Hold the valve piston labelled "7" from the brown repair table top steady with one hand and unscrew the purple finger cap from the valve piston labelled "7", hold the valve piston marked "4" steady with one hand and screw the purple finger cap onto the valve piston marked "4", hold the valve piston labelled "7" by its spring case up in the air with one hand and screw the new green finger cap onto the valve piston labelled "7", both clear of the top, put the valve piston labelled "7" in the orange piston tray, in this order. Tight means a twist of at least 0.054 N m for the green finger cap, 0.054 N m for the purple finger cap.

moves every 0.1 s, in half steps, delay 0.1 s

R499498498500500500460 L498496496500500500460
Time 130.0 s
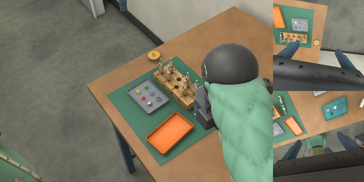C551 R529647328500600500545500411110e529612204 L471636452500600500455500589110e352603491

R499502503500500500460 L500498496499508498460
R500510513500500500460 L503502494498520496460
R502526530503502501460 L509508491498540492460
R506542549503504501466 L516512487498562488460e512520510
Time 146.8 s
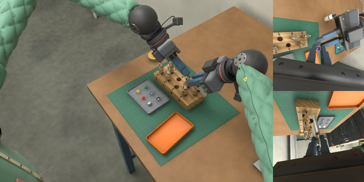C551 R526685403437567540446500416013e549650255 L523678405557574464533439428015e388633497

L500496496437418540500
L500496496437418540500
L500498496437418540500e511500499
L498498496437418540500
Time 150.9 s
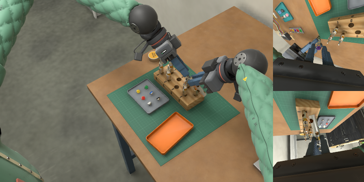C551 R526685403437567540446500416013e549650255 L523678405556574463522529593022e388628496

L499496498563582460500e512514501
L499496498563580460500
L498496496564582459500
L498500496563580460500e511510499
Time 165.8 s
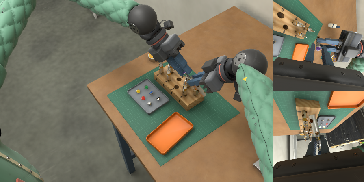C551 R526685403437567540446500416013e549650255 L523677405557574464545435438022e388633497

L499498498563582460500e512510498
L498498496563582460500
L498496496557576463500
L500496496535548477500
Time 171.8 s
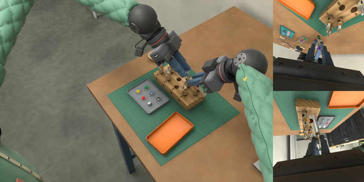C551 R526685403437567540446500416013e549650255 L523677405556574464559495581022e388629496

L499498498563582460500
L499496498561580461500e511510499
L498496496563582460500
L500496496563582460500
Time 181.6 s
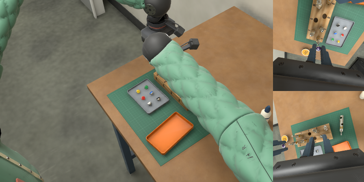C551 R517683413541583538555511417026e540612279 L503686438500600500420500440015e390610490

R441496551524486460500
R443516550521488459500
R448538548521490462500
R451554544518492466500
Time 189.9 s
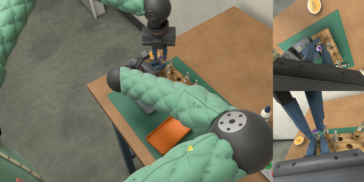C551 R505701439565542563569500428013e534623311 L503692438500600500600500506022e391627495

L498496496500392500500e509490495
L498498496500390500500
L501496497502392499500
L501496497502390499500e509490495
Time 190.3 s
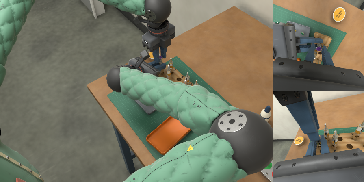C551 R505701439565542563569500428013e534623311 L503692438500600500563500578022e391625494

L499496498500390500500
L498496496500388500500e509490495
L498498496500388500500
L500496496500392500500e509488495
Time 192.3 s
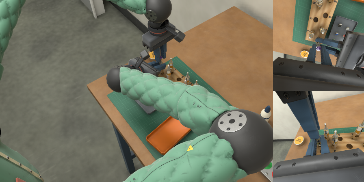C551 R505701439565542563569500428013e534623311 L503692438499600500420500440015e391611490

L498498496500500500494
L498498496500506500504
L498498496500546500500
L498498496500588500500e510524506
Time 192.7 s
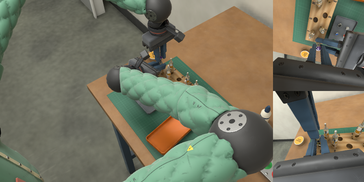C551 R505701439565542563569500428013e534623311 L503692438500600500416500446015e391612491

L498498496500606500500
L498498496500610500500e510526506
L498498496498610501500
L498498496499612503500e510526506
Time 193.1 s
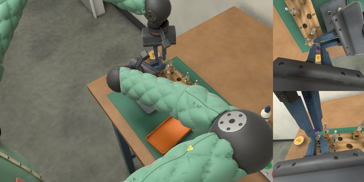C551 R505701439566542563569500428013e534623311 L503692438500600501402500521015e391616492

L498498496500612500500
L498498496500610500500e509522504
L498498496501612502500
L498498496501612502500e511522503
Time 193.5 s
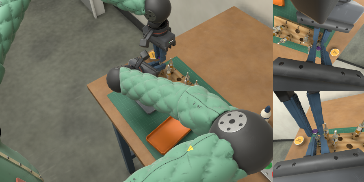C551 R505700439566542563569500428013e534623311 L503692438500600501450500587015e391620493

L498498496498610501500
L498498496498610501500e509522504
L498498496501612502500
L498498496501614502500e508516503
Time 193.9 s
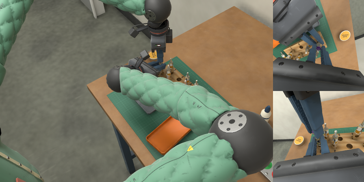C551 R505700439565542563569500428013e534623311 L503692438500600500531500595015e391624494

L498498496500610500500
L499496498500608500500e506520503
L499498498499610503500
L498498496501612502500e513522502
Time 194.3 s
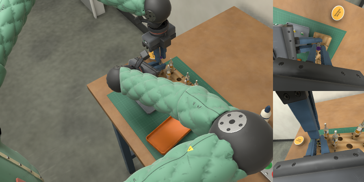C551 R505700439565542563569500428013e534623311 L503692438500600500591500541015e392627495

L498498496500612500500
L496498497498608501500e505516502
L497498499498610501500
L499496498500612500500e510518502
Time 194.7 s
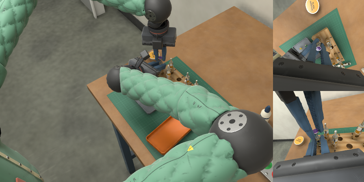C551 R505701439565542563569500428013e534623311 L503692438500600500592500460015e391630496

L499498498500610500500
L498498496500612500500e507512501
L498498496500612500500
L498496496500604500500
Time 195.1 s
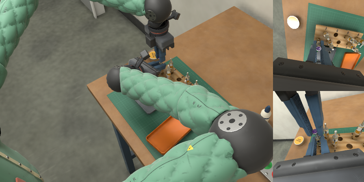C551 R505701439565542563569500428013e534623311 L503692438500600500531500405015e392632496

L499496498500564500500
hold
hold
hold
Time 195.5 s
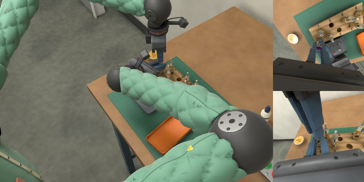C551 R505701439565542563569500428013e534623311 L503692438500600500493500400015e392634496

L498496496500500500510
L498496496500500500507
hold
hold
L501498497500476500500e510498497
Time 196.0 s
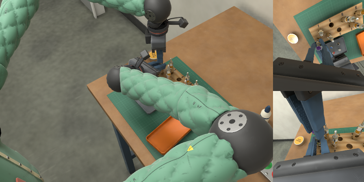C551 R505701439565542563569500428013e534623311 L503692438500600500493500400022e392634496

L501498497500430500500
L498496496500398500500e507492496
L498498496500392500500
L499496498502390499500e507490496
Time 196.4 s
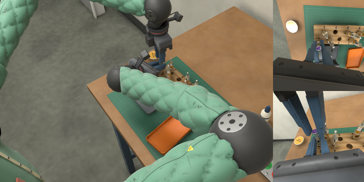C551 R505701439565542563569500428013e534623311 L503692438500600500555500417022e392631496

L499496498502390499500
L499496498500390500500e507490496
L499496498500388500500
L499496498500388500500
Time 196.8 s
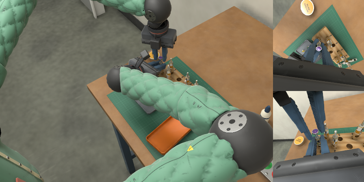C551 R505701439565542563569500428013e534623311 L503692438500600500599500484022e391628495

L498498496500388500500e507492496
L498498496500390500500
L500494496502392499500e509490495
L499496498502388499500
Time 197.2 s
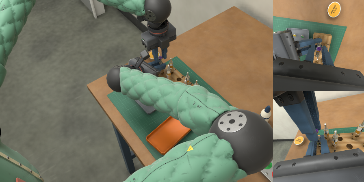C551 R505701439565542563569500428013e534623311 L503692438500600500578500562022e391625495

L499496498500388500500e509490495
L499498498500390500500
L501496497500390500500e509488495
L498496496500388500500
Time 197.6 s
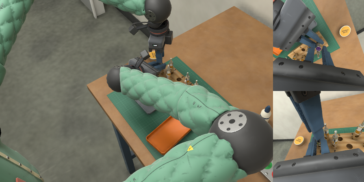C551 R505701439565542563569500428013e534623311 L503692438500600500506500600022e391622494

L498496496500388500500e509490495
L500496496502388499500
L501496497502388499500e511490494
L499498498500390500500e508486494
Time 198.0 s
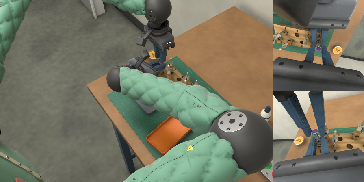C551 R505701439565542563569500428013e534623311 L503692438500600501429499571022e391619493

L499496498499392498500
L499496498500392500500e508488494
L498496496500390500500
L498496496502390499500e510486493
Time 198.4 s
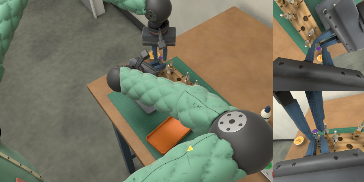C551 R505701439565542563569500428013e534623311 L503692438500600500400500496022e391615491

L499498498502390499500
L499496498502414499500e511490494
L498496496500458500500
hold
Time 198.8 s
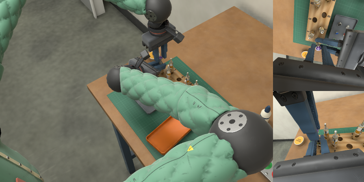C551 R505701439565542563569500428013e534623311 L503692438500600500420500440022e391611490

hold
L499496498500500500493
hold
L501496497500500500493
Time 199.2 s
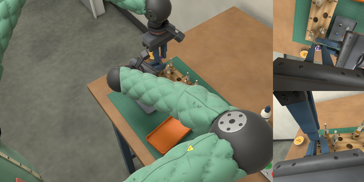C551 R505701439565542563569500428013e534623311 L503692438500600500420500440016e391612490

L498498496500502500494
hold
L498498496500500500494
L498498496500524500504
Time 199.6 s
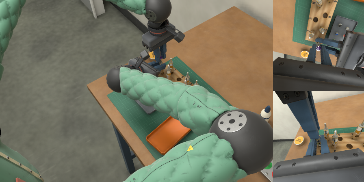C551 R505701439565542563569500428013e534623311 L503692438500600500420500440015e391612491

L498498496500570500500e511518503
L498498496500600500500
L498496496500608500500e510526506
L498498496500612500500
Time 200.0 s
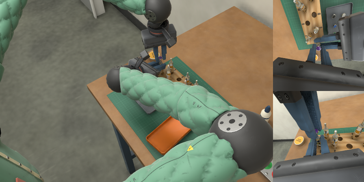C551 R505701439566542563569500428013e534623311 L503692438500600501400500500015e391615492

L498498496498614501500e512526505
L498498496499610503500
L498498496500610500500e511522503
L498498496500612500500
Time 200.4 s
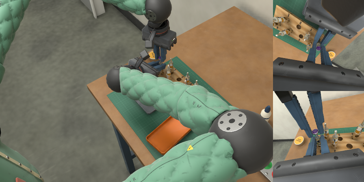C551 R505701439565542563569500428013e534623311 L503692438500600500433500574015e391619493

L498496496500612500500e509524504
L498498496501610502500
L498498496501612502500e511520503
L498498496498612501500
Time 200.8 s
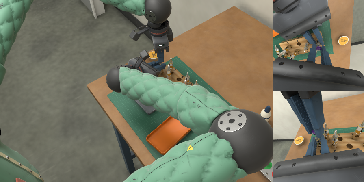C551 R505701439565542563569500428013e534623311 L503692438500600501510499600015e391623494

L498498496498612501500e508520503
L499498498501610502500
L499496498501612502500e508516503
L499496498498610501500
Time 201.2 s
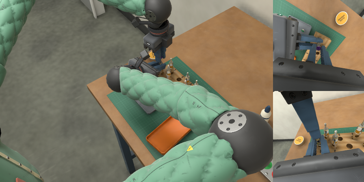C551 R505701439565542563569500428013e534623311 L503692438500600501581500558015e392625495

L498498496500608500500e506520503
L496498497500612500500
L497496499500610500500e510520502
L499498498500610500500
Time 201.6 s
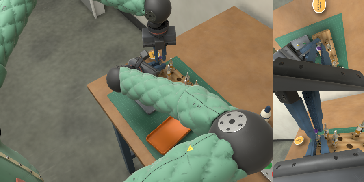C551 R505701439565542563569500428013e534623311 L503692438500600500598500480015e391629495

L499498498500610500500e509512500
L498496496501610502500
L498496496500610500500
L499498498500612500500e510520502
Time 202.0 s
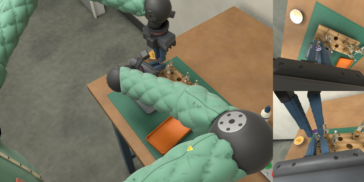C551 R505701439565542563569500428013e534623311 L503692438500600501550501414015e392632496

L499498498500610500500
L499498498500586500500e509512500
L498498496500542500500
hold
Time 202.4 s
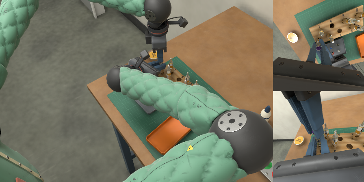C551 R505701439565542563569500428013e534623311 L503692438500600501493501400015e392633496

hold
L498496496498500501510
L498496496498500501507
L499498498500500500500
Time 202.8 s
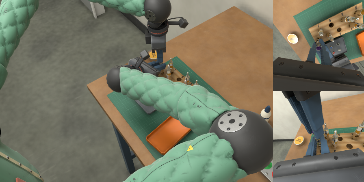C551 R505701439565542563569500428013e534623311 L503692438500600500493500400025e392633496

hold
L501496497500492500500
L500496496500454500500
L498496496500412500500e507492496
